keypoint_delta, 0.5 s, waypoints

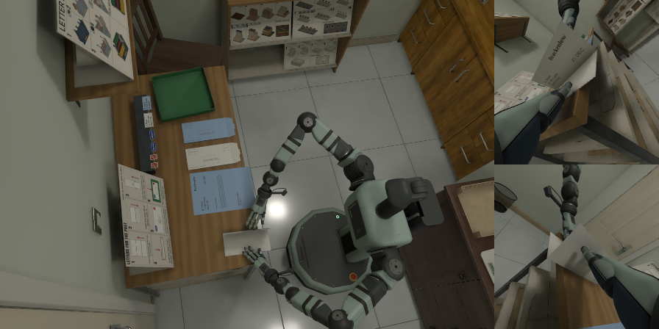R 171 1747 447, -11 97 -23, -39 -25 -88, 24, tips 47 87 63, 22 120 82, 4 127 89, -15 122 82. L 176 1803 240, -19 96 20, 64 28 -72, 25, tips 46 -87 63, 22 -120 82, 4 -129 85, -15 -121 83. Base. Camera 2589, 6 93 37, 100 -7 0

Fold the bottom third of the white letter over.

R500519470502501504498499496t500500500i500500500m500503496r500499500 L499506501498498504517508483t500500500i500503502m500507507r500502502 B500500500
